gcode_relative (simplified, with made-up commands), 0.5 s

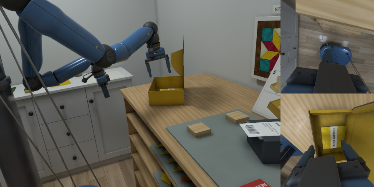R 617 68 131, 13 -6 -99, 93 -35 14, 90. L 346 230 12, 17 -1 -99, 0 -100 1, 0. Base. Camera 189 -956 419, 27 90 -33, 94 -32 -10

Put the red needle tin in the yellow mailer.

T1 G91 G1 X0.0 Y-0.3 Z0.0
T2 G91 G1 X0.0 Y-0.3 Z0.1
M100 (base) -0.1 -1.7 -0.1
